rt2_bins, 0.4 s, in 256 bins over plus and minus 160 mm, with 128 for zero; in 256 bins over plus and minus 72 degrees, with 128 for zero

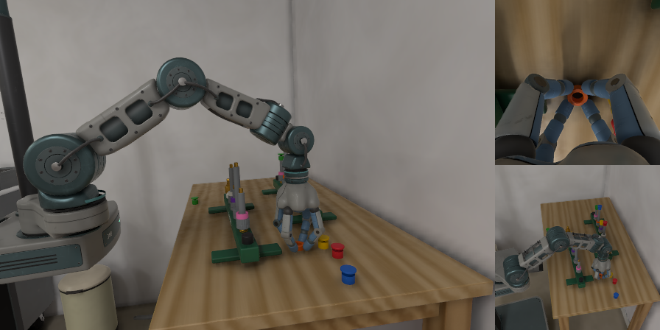R 636 -116 837, 0 0 -100, 63 -78 0, 25, tips 0 -22 157, 22 0 157, 0 23 157, -22 0 157. Base. Camera 369 -731 1150, 23 96 -16, 97 -24 -6

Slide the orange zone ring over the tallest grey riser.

0 116 139 178 128 128 128 238 128 128 128 128 128 128 128 128 128 128 128 128 128 128 128
